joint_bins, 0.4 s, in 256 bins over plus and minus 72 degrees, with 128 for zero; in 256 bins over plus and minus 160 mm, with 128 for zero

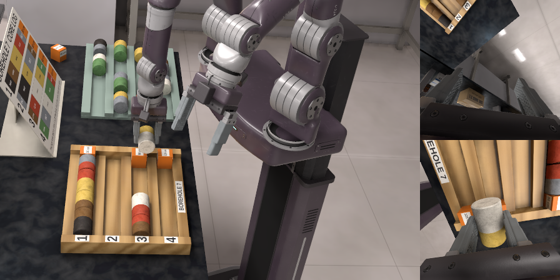R joints -14 10 54 111 -3 5 127, 294 -131 969, -1 -1 -100, 94 -34 -1, 47. L joints 19 -7 -2 125 0 41 0, 379 298 1293, 37 13 -92, -32 95 0, 94. Torso joints 845. Base. Camera 922 1259 2080, -42 -70 -58, -89 43 13

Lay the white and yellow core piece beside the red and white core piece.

104 147 119 101 126 145 154 88 128 128 128 128 128 128 128 255 128 128 128 128
